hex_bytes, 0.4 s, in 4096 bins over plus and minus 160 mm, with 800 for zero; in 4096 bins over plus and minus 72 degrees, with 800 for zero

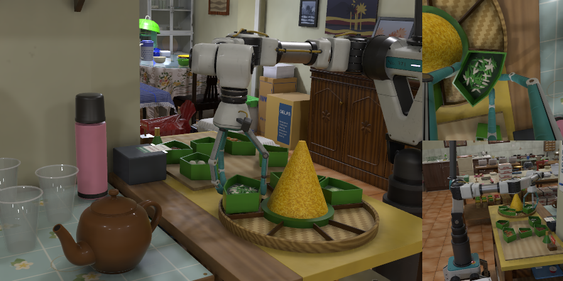R 48 406 1122, -4 100 0, -98 -4 18, 70, tips 0 -83 197, 19 9 200, -19 8 200. Base. Camera 463, 1 25 97, 100 -3 0

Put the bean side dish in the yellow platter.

8037FF859800800800AF7800800800800800800800800800800800800
